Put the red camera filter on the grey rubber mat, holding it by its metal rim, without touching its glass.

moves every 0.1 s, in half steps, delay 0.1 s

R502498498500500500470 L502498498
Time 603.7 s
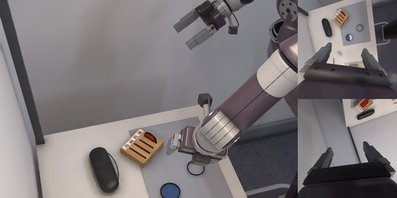C548 R531727515421550465531483406094e577629536 L529720404484591538597521491094e585618394

R501500496500506498500
R495500493499514496500
R488502488495522493500
R483502482496530491500
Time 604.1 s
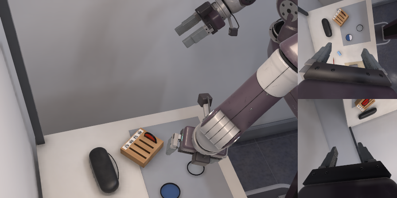C548 R529728514420553471521480404064e575628532 L529720404484591538597521491094e585618394

R483504480494534489500
R483504480494536487500
R483502480492536486500
R483500480492536486500
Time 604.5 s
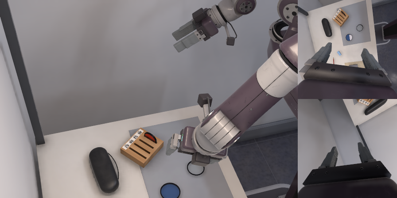C548 R525729510420560489494475403064e569626518 L528720404484591538597521491094e585618394

R483500480491534486500
R481500480488534488500
R481500480488534488500
R481498480488534488500
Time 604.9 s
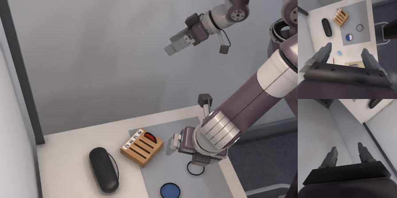C548 R521730506426567504468470410064e567622503 L529720404484591538597521491094e585617394

R481496480486534487500
R481496480484532487500
R481496480483532484500
R479494480480530486500
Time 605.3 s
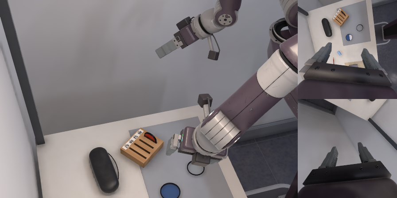C548 R516729502435575514444466425064e568618495 L529720404484591538597521491094e585617394

R478492477478528486500
R478492477478528486500
R478492477476526485500
R478492477474526487500
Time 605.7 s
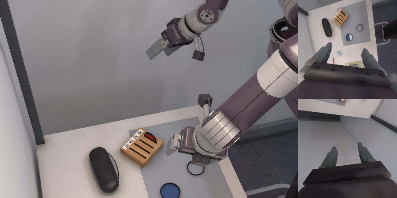C548 R511728497447584513426462444064e568615492 L529720404484591538597521491094e585617394

R478492475472522486500
R479494473470520486500
R479498473470516486500
R481504472468514488500
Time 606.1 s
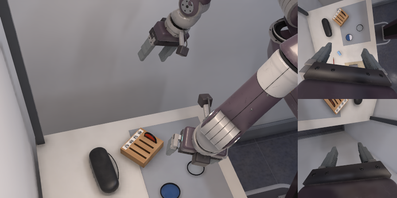C548 R506728491457590503415461465064e565614493 L529720404484591538597521491094e585617394

R488516469466510487500
R496526467463508489500
R505536466463508491500
R508546467463508491500
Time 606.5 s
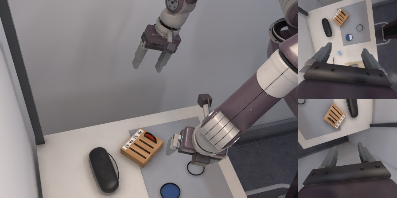C548 R504733484464592482409461482064e565623496 L529720404484591538597521491094e585617394

R512552468463510489500
R514556470465512489500
R516556472468514488500
R518554473468516486500
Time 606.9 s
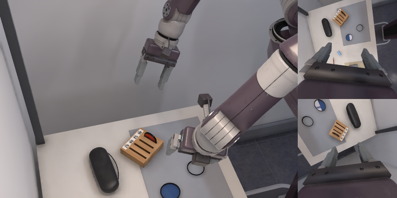C548 R506745477470587462406467500064e561635499 L528720404484591538597521491094e585617394

R519552475470520486500
R519552477472522486500
R516550479474524485500
R514546482476526485500
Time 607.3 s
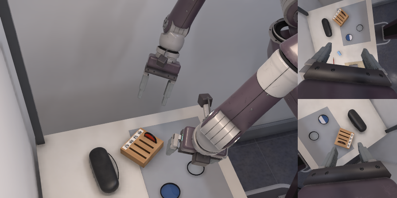C548 R509756472472581449404480521064e556646500 L529720404484591538597521491094e585617394

R511540484478528486500
R509536485480532488500
R509532487484534489500
R508526491485534491500
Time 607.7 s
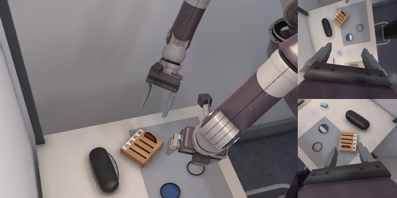C548 R510763468467576444410493544064e554655500 L528720404484591538597521491094e585617394

R503518494489530494500
R502512498493526495500
R502506500496518497500
hold
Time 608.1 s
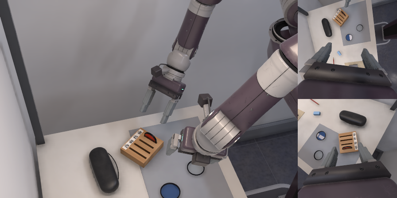C548 R510766468460574447420500560064e556658499 L529720404484591538597521491094e585617394

hold
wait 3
R504496499
hold
hold
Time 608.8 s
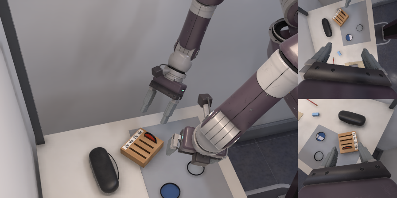C548 R510766468459574447420500561064e556657498 L529720404484591538597521491094e585617394

R502502498
R501516494502500498500
R500530488503500496500
R497542483505500497500
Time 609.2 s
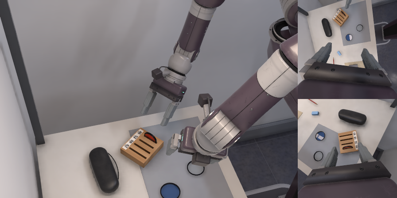C548 R510770466460575448420500561064e555660497 L529720404484591538597521491094e585617394

R496550481505500497500
R496552481505500497500
R496548481
R495538485
